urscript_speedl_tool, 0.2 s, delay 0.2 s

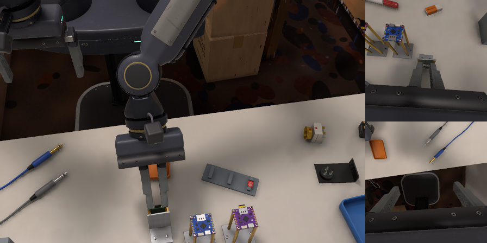R -235 483 459, 0 100 0, -99 0 -11, 110. L -40 624 288, 11 76 -64, -99 0 -16, 14. Camera 693, 1 81 59, 100 -1 0

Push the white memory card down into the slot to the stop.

speedl(in_tool([0.000, 0.000, 0.000, 0.00, 0.00, 0.00]), a=5) # right
rq_move(0) # right
speedl(in_tool([0.017, 0.014, -0.017, 0.00, -0.73, -0.02]), a=5) # left
rq_move(222) # left
